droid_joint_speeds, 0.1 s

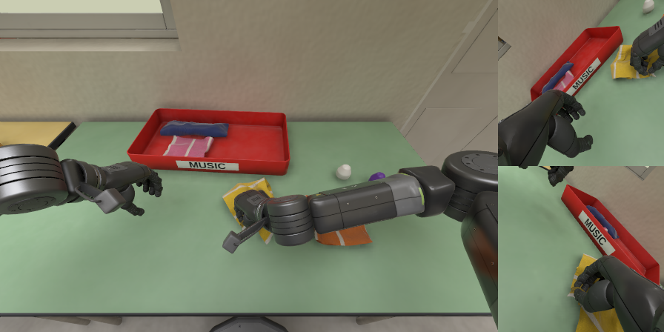R joints 88 29 -102 127 32 -68 82, 398 11 16, 4 8 -100, 87 49 8, 0, tips 15 43 122, 21 57 125, 4 57 125, -12 54 122, -28 56 109. L joints 103 77 -94 138 66 -63 48, 396 233 117, 0 -1 -100, -94 34 0, 38, tips 15 -21 124, 21 -73 126, 4 -73 125, -12 -73 122, -27 -76 109. Torso joints 208. Base. Head 0 40. Camera 140 1 514, 68 0 -74, 0 -100 0

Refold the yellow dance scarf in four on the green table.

[0.05, 0.04, 0.04, 0.08, 0.08, -0.04, -0.01, 1.00, 0.000, 0.000, 0.000, 0.000, 0.000, 0.000, 0.000, 0.000, 0.000, 0.000, 0.000, 0.000, 0.000, 0.000, 0.000, 0.00, 0.00, 0.00, 0.00, 0.00, 0.00, 0.00, 0.60, 0.000, 0.000, 0.000, 0.000, 0.000, 0.000, 0.000, 0.000, 0.000, 0.000, 0.000, 0.000, 0.000, 0.000, 0.000, 0.000, 0.000, 0.000, 0.00, 0.00, 0.00]
